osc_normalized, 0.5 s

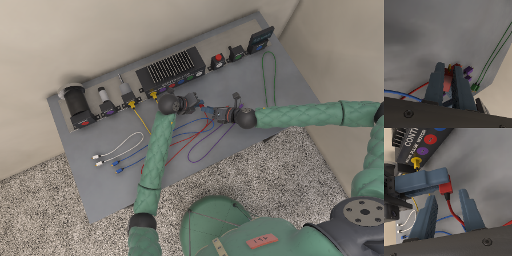R 630 -185 88, 69 50 -52, -2 -71 -71, 31. L 670 -172 82, -1 -70 -71, -1 -71 70, 12. Base. Camera 317 57 1141, 24 -13 -96, -45 -89 1

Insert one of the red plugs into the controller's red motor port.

[0.089, 0.035, -0.033, 0.000, 0.000, 0.000, 0.44, 0.000, 0.000, 0.000, 0.000, 0.000, 0.000, 1.00, 0.000, 0.000, 0.000]
